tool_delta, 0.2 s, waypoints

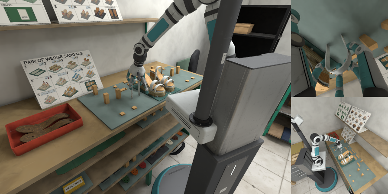R -64 437 909, -18 97 18, -67 -26 69, 93, tips 0 -119 127, 40 -13 152, 13 18 146, -13 18 147, -40 -14 152. Base. Camera 543, 1 51 86, 100 -2 0

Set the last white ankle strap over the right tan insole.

R500506482500500500499i494500499m500500500r500500500l507501499
